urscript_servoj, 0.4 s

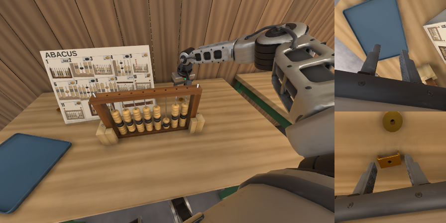R joints 103 39 -125 66 -75 57 24, 605 -317 29, 25 0 -97, 1 100 0, 52. L joints 119 46 -103 62 -77 107 -139, 514 374 252, -1 0 -100, 45 -89 -1, 36. Torso joints 320. Base. Head -23 44. Camera 116 -32 397, 66 -28 -70, -39 -92 0
servoj([1.8040, 0.6736, -2.1789, 1.1534, -1.3108, 1.0035, 0.4200]) # right
rq_move(134) # right
servoj([2.0740, 0.8106, -1.8024, 1.0746, -1.3361, 1.8626, -2.4218]) # left
rq_move(171) # left
set_torso([0.320])
set_base([0.000, 0.000, 0.0000])
set_head([-0.4002, 0.7689])

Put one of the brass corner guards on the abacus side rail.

servoj([1.7682, 0.6599, -2.1755, 1.1221, -1.3125, 0.9802, 0.4097]) # right
set_base([0.000, 0.000, -0.0001])
